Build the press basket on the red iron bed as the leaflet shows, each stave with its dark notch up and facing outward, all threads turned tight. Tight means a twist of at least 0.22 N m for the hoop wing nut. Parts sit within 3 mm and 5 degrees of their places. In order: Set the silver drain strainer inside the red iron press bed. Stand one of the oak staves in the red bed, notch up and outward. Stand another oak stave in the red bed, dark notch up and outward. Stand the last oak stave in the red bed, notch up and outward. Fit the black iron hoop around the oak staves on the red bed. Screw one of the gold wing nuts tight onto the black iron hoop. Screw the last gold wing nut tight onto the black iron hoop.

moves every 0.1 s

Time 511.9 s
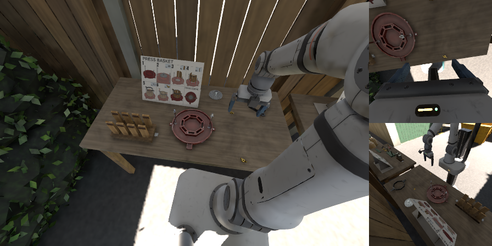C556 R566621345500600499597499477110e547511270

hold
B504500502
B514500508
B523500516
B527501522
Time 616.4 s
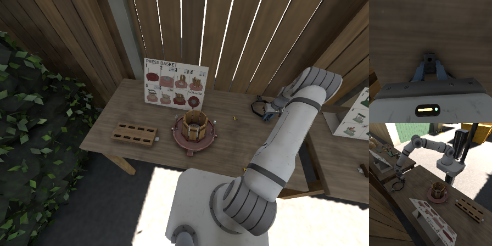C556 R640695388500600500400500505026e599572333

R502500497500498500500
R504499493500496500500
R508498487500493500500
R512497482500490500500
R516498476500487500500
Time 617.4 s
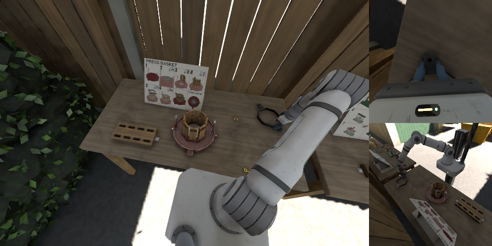C556 R654695367500600500407500463026e609567322

R523499470500479499500
R523498471500478499500
R523498470500477500500
R523499470500476500500
R522499470500475499500
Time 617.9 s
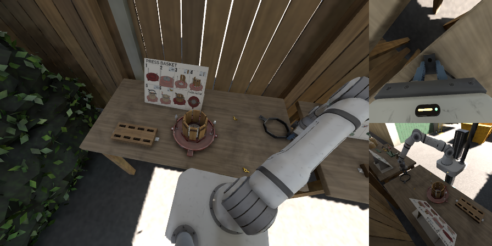C556 R666694351500600500431500428026e616567313

R522499471500474499500
R520499473500475499500
R517500475500477500500
R514500479500481499500
R511500483500485499500
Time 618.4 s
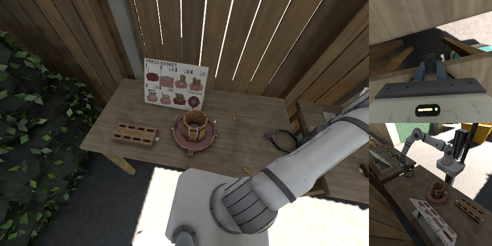C556 R676695337500600500468500405026e622567305

R507500489500489499500
R504500493500492499500
R502500496
R500500498500498500500
hold
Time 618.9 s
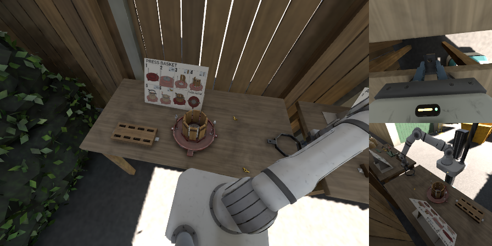C556 R678695333501600500480500402026e623567303

hold
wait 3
R500500499500499501512
hold
hold
R500500500
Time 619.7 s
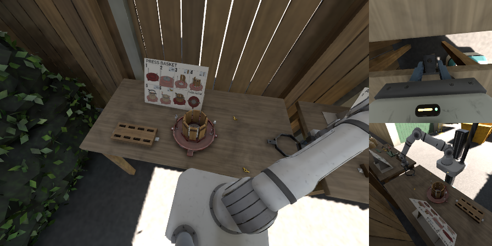C556 R678695333500600500481500402038e623567303

hold
hold
R500501500500500503500
R499502500501500508500
R499503500503500513500
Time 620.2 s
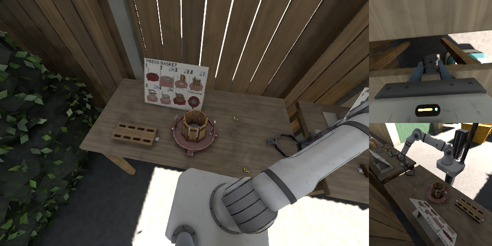C556 R678695333492600501481500402038e625569302

R499503500504500517500
R499503501504500518500
R499503501503500518500
R498502500503500518500
R498502500504501518500
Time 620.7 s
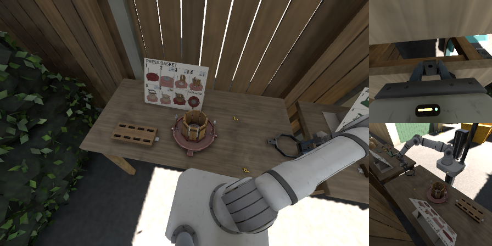C556 R678697334460591508480500402038e633585299

R499502500504501517500
R499502500503500515500
R499501500502500510500
R499500500501500505500
hold
